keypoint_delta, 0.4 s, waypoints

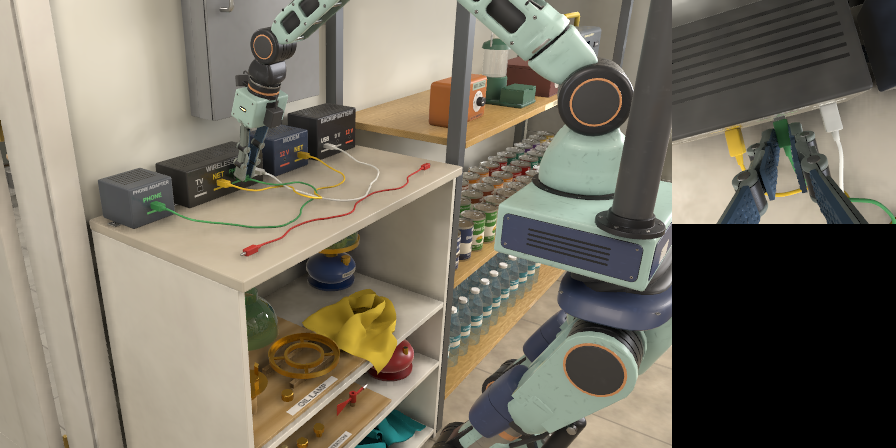R -193 408 1277, -27 94 20, 61 0 79, 14. Base. Camera 1315, 0 39 92, 100 0 0

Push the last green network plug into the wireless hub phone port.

R486504510501496517484496495 B500500500
